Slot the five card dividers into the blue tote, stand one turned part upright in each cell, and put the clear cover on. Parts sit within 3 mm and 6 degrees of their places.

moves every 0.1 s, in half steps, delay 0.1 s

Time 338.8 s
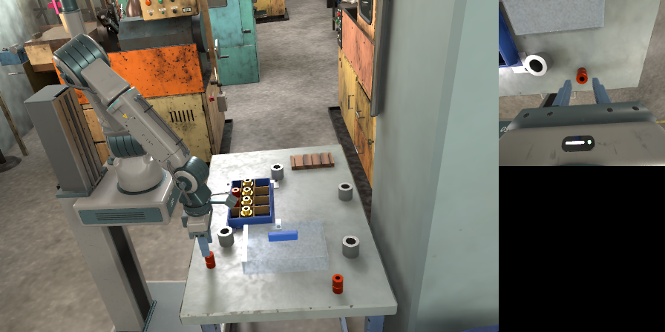C532 R452686451500600500498500400041e400561475

hold
hold
R500510500
R500520500
R500532500
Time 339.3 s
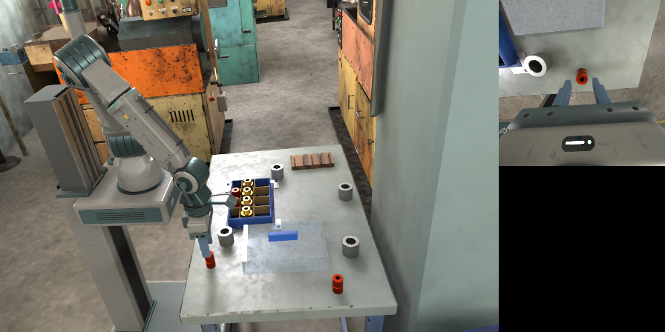C532 R452688451500600500498500400041e400561475

R500534500
R500528502
R500514500
hold
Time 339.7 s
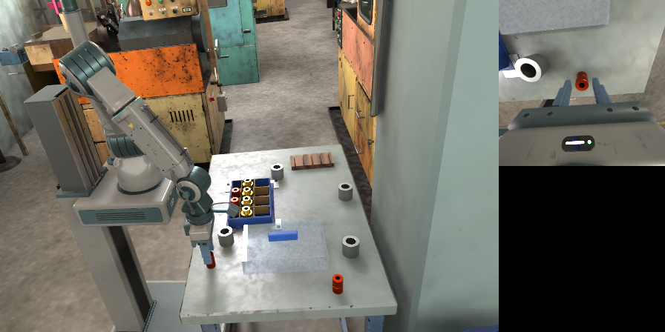C532 R452694451500600500498500400041e403564471

hold
R500500500500500500478
hold
hold
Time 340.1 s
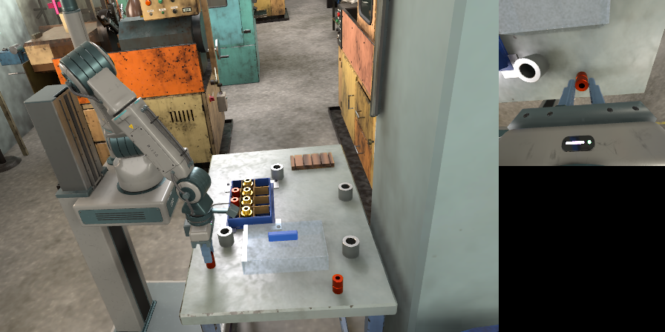C532 R452694451500600500498500400024e403565471

hold
R500498500
R500488502500500500493
R502472504500500500504
R506448519
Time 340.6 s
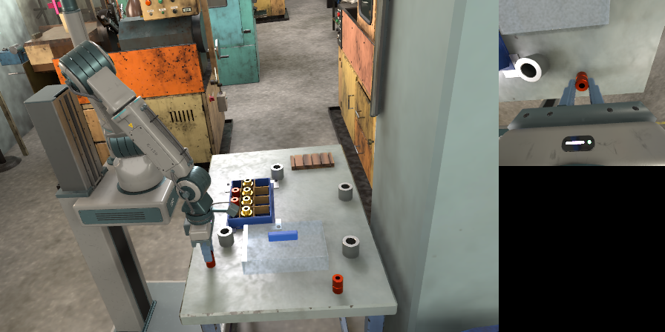C532 R452692451500600500498500400024e403564471

R514432538
R524436567e493460560
R532454590
R537472601
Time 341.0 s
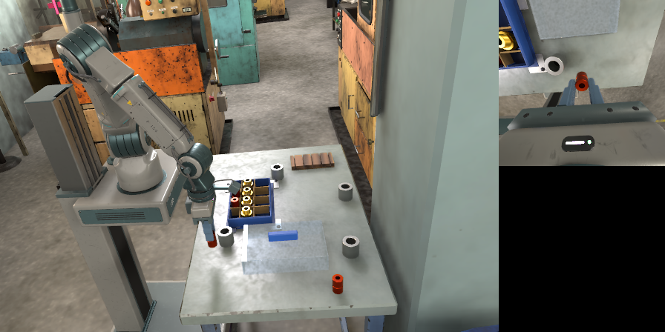C532 R456680460500600500498500400024e400557481

R538484605
R540490605
R536494603
R532500590
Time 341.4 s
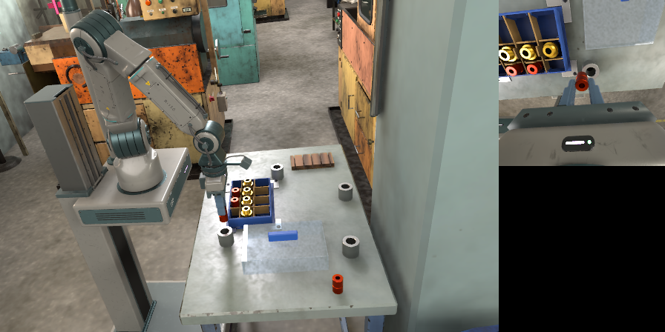C532 R463677481500600499498499400024e406552492

R526506573e527500511
R519512548
R511516527
R505514511
